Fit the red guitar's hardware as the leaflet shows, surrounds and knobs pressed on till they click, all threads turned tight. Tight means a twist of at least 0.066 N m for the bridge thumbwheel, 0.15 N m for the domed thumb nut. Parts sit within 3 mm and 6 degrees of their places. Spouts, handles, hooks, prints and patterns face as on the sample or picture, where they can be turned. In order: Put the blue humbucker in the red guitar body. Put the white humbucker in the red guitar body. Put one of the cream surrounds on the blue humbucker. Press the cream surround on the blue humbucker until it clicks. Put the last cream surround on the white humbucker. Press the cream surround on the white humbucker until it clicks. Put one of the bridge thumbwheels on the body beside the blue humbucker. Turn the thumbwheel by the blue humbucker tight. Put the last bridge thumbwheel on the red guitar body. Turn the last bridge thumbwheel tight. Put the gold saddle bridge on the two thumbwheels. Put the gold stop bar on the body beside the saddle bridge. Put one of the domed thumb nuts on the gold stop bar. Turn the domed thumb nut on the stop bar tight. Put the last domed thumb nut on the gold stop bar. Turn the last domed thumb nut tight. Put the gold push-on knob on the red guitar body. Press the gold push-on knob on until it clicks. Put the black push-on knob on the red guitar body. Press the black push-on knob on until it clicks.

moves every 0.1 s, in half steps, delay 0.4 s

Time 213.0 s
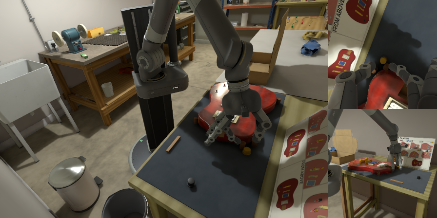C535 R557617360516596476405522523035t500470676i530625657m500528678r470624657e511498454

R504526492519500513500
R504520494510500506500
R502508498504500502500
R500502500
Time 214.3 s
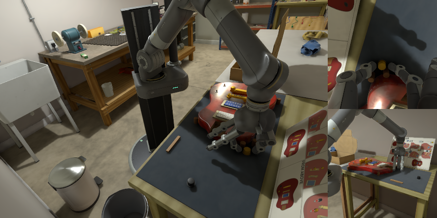C535 R558626357500600500403500526028t500473676i530625657m500524678r470624657e525514439

Rt500502499i500499501m500494498r500499501
Rt500506498i500496504m500489495r500494505
Rt500509496i500492507m500484493r500493506
Ri500491507m500486494r500492506
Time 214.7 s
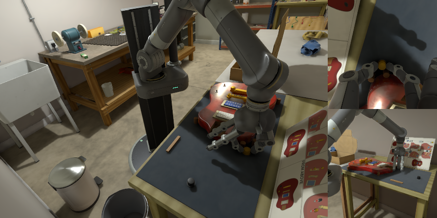C535 R558626357500600500403500526019t500477676i530625657m500519679r470624657e525513439

Rt500510497i500492507m500485495r500492506
Ri500492506m500485494r500492506
Ri500492505r500492505
Ri500492505r500492505
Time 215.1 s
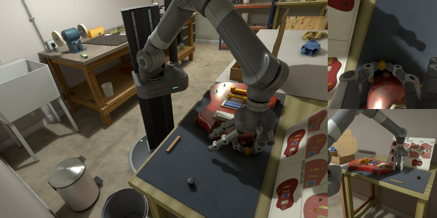C535 R559626357500600500403500526016t500478676i530619662m500518678r470619662e525514439

R500494500i500494504r500492505
R500468500i500493504r500492505
R500440504496498496500i500495503r500492504
R497426524488496489500
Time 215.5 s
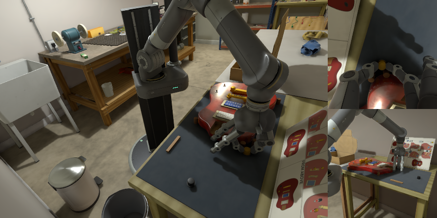C535 R558626357500600500403500526016t500478676i530607670m500518678r470608669e525513439

R494426548485496485500i500498501r500495502
R493442574485496485500
R492466590485496487500
R493486598488496489500
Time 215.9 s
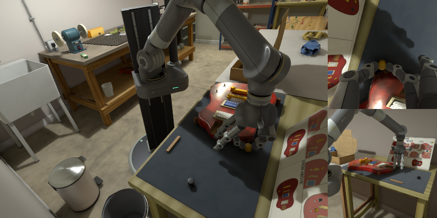C535 R558615359504600496403505524016t500478676i530601674m500518678r470598675e519507445

R493494600490496492500
R493498598494494496500
R493500600496494498500
R493500600500496500500
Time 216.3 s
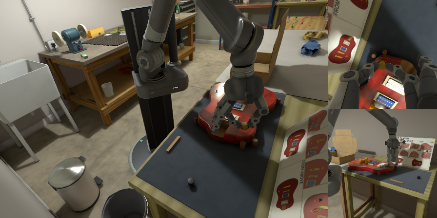C535 R557607375514598485403517520016t500478676i530600675m500518678r470596676e503493464

R493500598502496504500
R495500598504496506500
R495500598508494508500
R495500598512494511500
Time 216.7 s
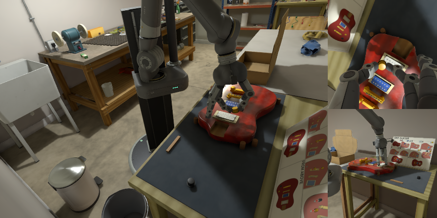C535 R556606400518596481403521515016t500478676i530600675m500518678r470596676e487487475

R495500598513496513500
R498500596515496517500
R498504594517494519500
R499514574517496515500
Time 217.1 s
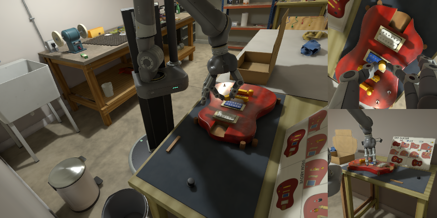C535 R555606419515598485402517512016t500478676i530600675m500518678r470596676e477486480

R500522550514498511500
R499516524508498506500
R500504508
hold
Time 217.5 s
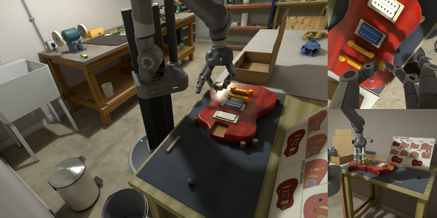C535 R553608442503600496401503510016t500478676i530600675m500518678r470596676e476486481

R500500500502500500500
hold
hold
hold
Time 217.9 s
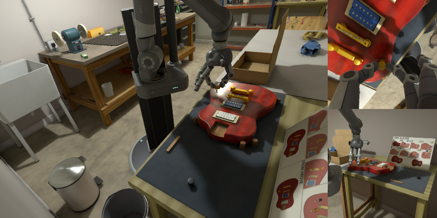C535 R553610445500600499400500509016t500478676i530600675m500518678r470596676e479486481

hold
hold
R500502500
R500504500
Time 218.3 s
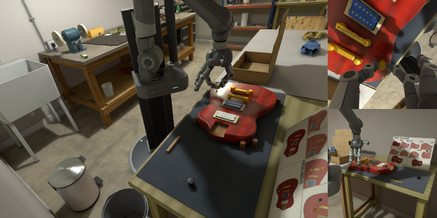C535 R553610445500600500400500509016t500478676i530600675m500518678r470596676e479486481

R498506500
R498508500
R498508500
R500508500
R500510500
R500510500
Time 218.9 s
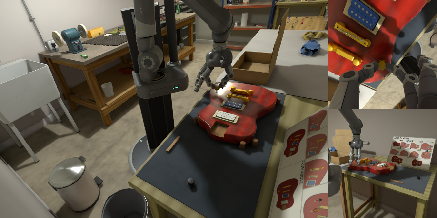C535 R553611445500600500400500509016t500478676i530600675m500518678r470596676e480486481

R500510500
R500510500
hold
R500502500
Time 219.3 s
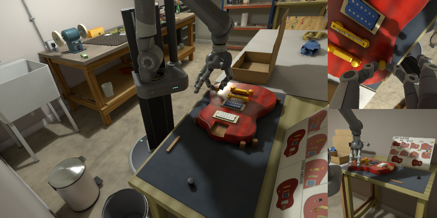C535 R553613445500600500400500509016t500478676i530600675m500518678r470596676e481486480

hold
hold
Rt500505498i500499500m500493497
R500498500t500499500i500499500m500499500
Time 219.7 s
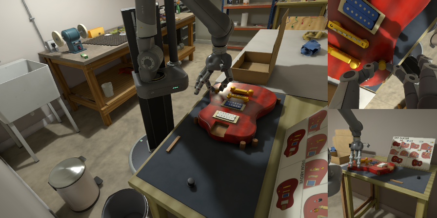C535 R553615445500600500400500509016t500478676i530600675m500518678r470596676e482486480

Rt500498500i500501500m500501500
Rt500497500i500501500m500502500
Rt500496500m500503500
Rt500495500i500507496m500506500r500508496
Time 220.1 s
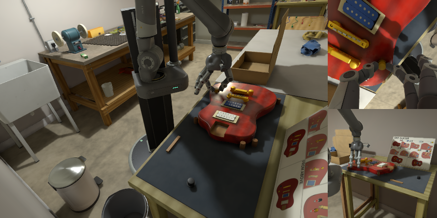C535 R553615445500600500400500509017t500478676i530599675m500519678r470596676e482486480

Rt500498500i500513492r500518490
Rt500499500i500517488r500520488
R500496500i500515488r500518488
R500480500i500511491r500512491
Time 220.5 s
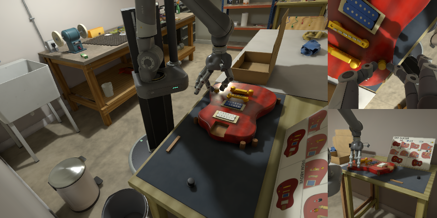C535 R553615445500600500400500509025t500473676i530601674m500522678r470597675e482486480

R494466500i500508494r500507494
R472474503r500503497
R454492506r500504496
R464502504
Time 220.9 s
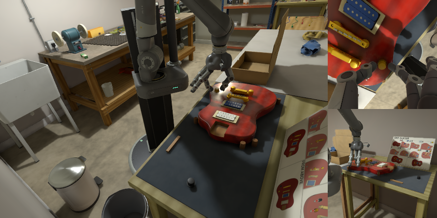C535 R553612445500600500400500509030t500472676i530621660m500526679r470622659e481486480

R488504501
hold
hold
hold
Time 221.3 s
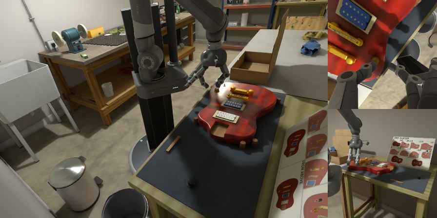C535 R546610446500600500400500509030t500472676i530624657m500526679r470621660e472486482

hold
R500506500
R500512500
R500514500
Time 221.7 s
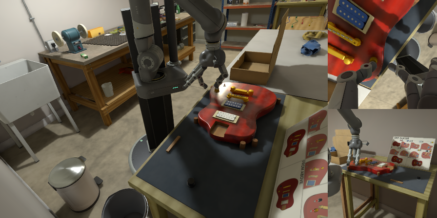C535 R546610446500600500400500509030t500472676i530624657m500526679r470621660e472486482

R498518500
R496522500500500502500t500498501
R496522500t500497502
R494524500
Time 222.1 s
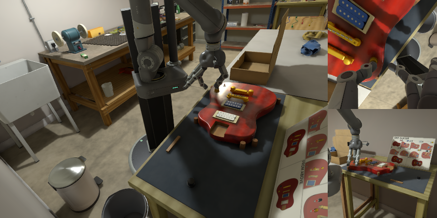C535 R547611446501600500400501509028t500474675i530624657m500526679r470621660e473486482

R494526500t500495503
hold
R494526500t500494504
Rt500493504
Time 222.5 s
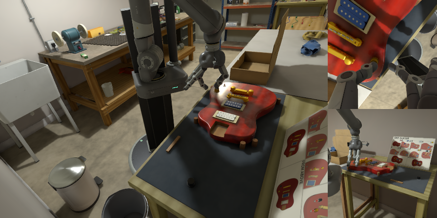C535 R547611446503600500400503509027t500475674i530624657m500526679r470621660e472486482

Rt500492504
hold
Rt500491505
R494522498t500488505m500502500
R489502485500500508500t500486505
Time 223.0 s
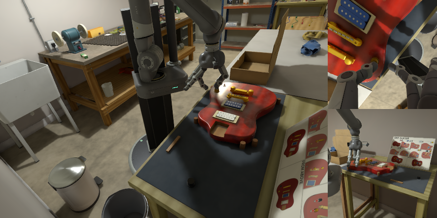C535 R547611446504600500400504509027t500475674i530624657m500526679r470621660e472486482

R484484465498500506500t500486504
R477478435492500502500t500490502
R468480414488500495500t500502499
R464490404486498493500t500506497
R464498404486498493500t500507497
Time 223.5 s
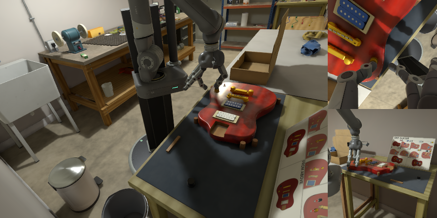C535 R545610442502600499400502509039t500465678i530624657m500527679r470621660e470486483

R464500404488498495500
R464500404488498495500
R465500402488498495500
R465500402488498495500
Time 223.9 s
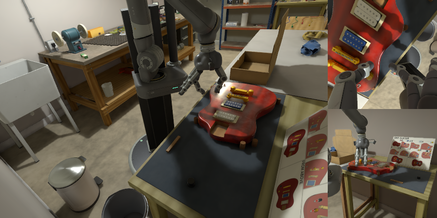C535 R538607425506599491401507507038t500466677i530624657m500528679r470621660e468486483

R464500404488498497500
R467500402488498497500
R467500402490500498500
R465500402490500500500
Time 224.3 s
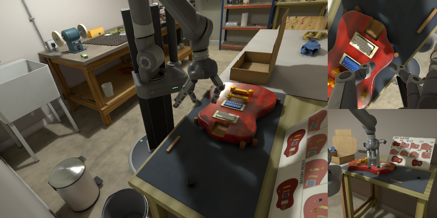C535 R530607400511598483401512504035t500469676i530624657m500528679r470621660e473486479

R465500402492498502500
R465500402492498502500e556514453
R467500402492498502500
R468500404494498502500
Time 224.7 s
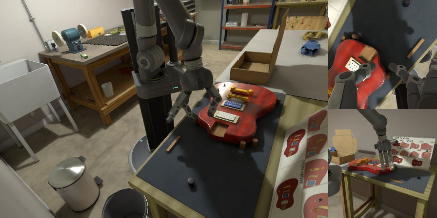C535 R523607381512597477401513503035t500469676i530624657m500528679r470621660e483487472

R466502404494500504500
R467506402494500504500
R468516406496500504500
R470530415496498506500
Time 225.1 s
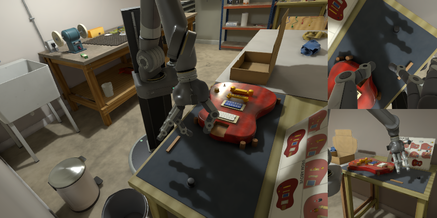C535 R515607359511596473401512500035t500469676i530624657m500528679r470621660e495491460

R482546447
R495554482498500504500
R500536500
R502514502
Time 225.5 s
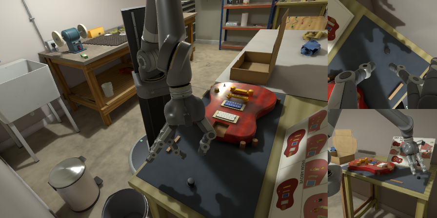C535 R507611336508595471400508499035t500469676i530624657m500528679r470621660e502499444

hold
hold
hold
hold
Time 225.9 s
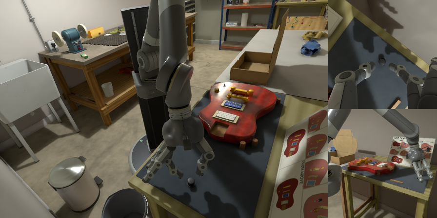C535 R506619333506595470400506498035t500469676i530624657m500528679r470621660e504502439

hold
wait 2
R502510494514500503500
R502522490530500505500
R503530486538500508500
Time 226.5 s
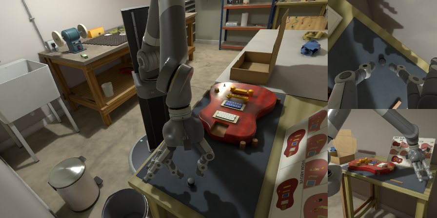C535 R506619333506595470400506499035t500469676i530624657m500528679r470621660e504502439

R503528488536500508500
R502522492524500503500
R502516494512500501500
R500506498
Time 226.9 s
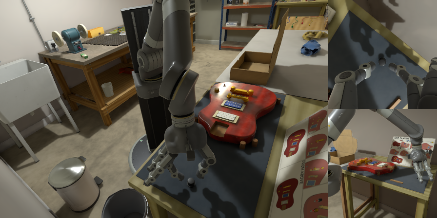C535 R506623332502599488400502500035t500469676i530624657m500528679r470621660e508510429

hold
hold
Rt500505500m500494499r500503497
hold
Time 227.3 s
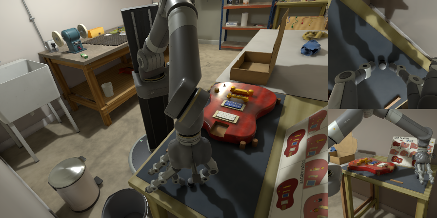C535 R507626331500600499400500500035t500469676i530624657m500528679r470621660e509517422

Rt500505500m500494500
Rt500505500m500495500
Rt500505500m500495500
Rt500505500m500495500
Rt500499500m500499500
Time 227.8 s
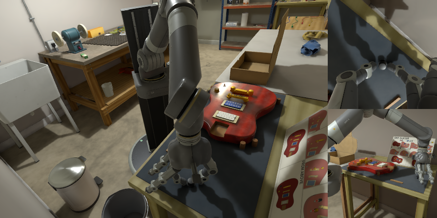C535 R507626331501600499400501500025t500473676i530624657m500522678r470621661e509517422

Rt500503499m500494498r500503497
Rt500507497i500496504m500489495r500499500
Rt500510496i500492506m500486494r500495504
Rt500509497i500491507r500494505
Rt500509497i500491507m500487495r500495504
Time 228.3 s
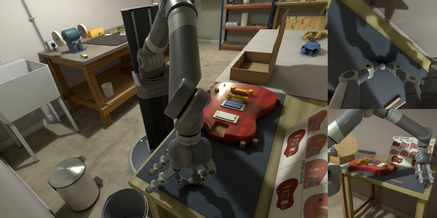C535 R507626331501600499400501500019t500476676i530624657m500519678r470620661e509517422

Ri500496503r500496502
Ri500498501r500497502
hold
R500482500
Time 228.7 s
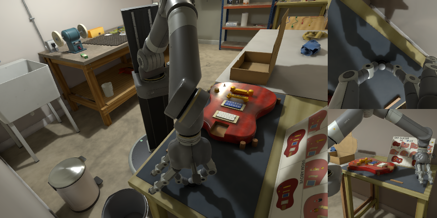C535 R507626331501600499400501500016t500477675i530612667m500517677r470613667e509517422

R500450500i500503498r500502499
R505426514494500496500
R514420537488500491500
R525434563486500491500
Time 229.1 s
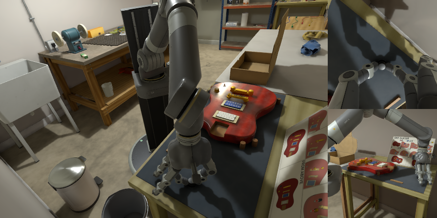C535 R507625331501600499400501500016t500478675i530604673m500517677r470606671e509517422

R536458582486500491500
R542480592488500491500
R544492594490500494500
R544498594492500494500
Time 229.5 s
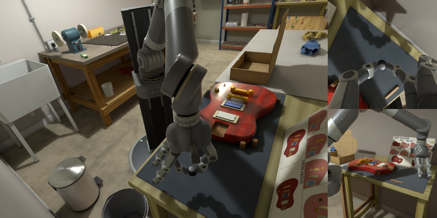C535 R510609338506599492400506500016t500478675i530605672m500517677r470608670e505504436

R544500596494500494500
R542500596496500496500
R544500594496500498500
R546502594498500498500
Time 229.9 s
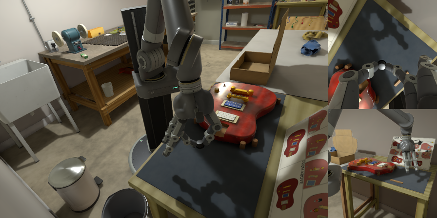C535 R520606359512598483401512499016t500478675i530605672m500517677r470608670e498493457

R544500594500500498500
R544500594
R544500594
R544500594
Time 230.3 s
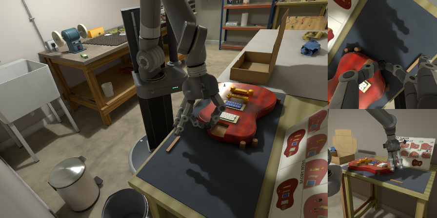C535 R530607380514597479401514498016t500478675i530605672m500517677r470608670e486487472

R544500594504500502500
R546500594506500502500
R546500592508502504500
R546500594508500504500
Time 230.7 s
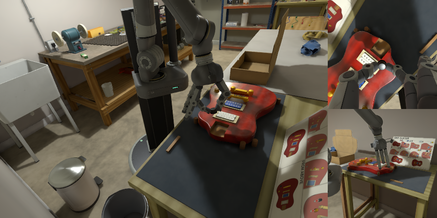C535 R538607399514597479401514498016t500478675i530605672m500517677r470608670e475486479

R546500594510500504500
R544500592512500507500
R546500592514500507500
R548502592514500509500
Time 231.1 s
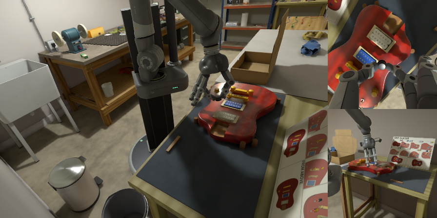C535 R550606423511598482401511499016t500478675i530605672m500517677r470608670e473486482

R548504592516500509500
R542510582516500509500
R529518561514500507500
R518518537
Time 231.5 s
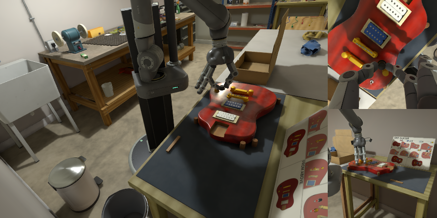C535 R558606441507599489400507501016t500478675i530605672m500517677r470608670e478486482

R507510514504500500500
R502502502
hold
hold
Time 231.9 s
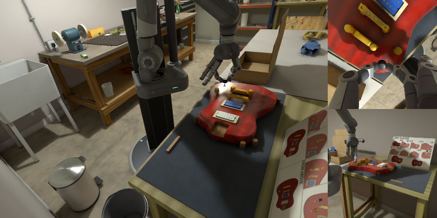C535 R566609457500600498400500501016t500478675i530605672m500517677r470608670e486487481

hold
hold
hold
R498502500
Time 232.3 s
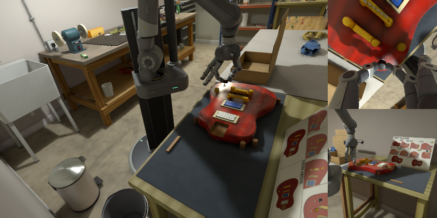C535 R567610458500600499400500501016t500478675i530605672m500517677r470608670e487487481

R498504500
R496506502
R496506502
R498506500
R498508500
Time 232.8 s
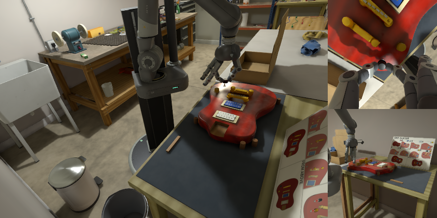C535 R567611458500600499400500501016t500478675i530605672m500517677r470608670e487487481

R498510500
R500510500
R500510500
R500510500
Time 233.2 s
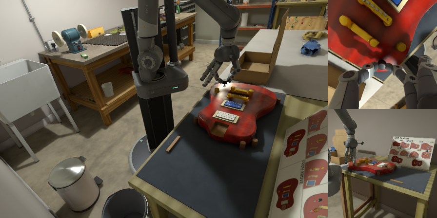C535 R566612459500600499400500501016t500478675i530605672m500517677r470608670e487487481

R500506500
hold
R498500500
hold
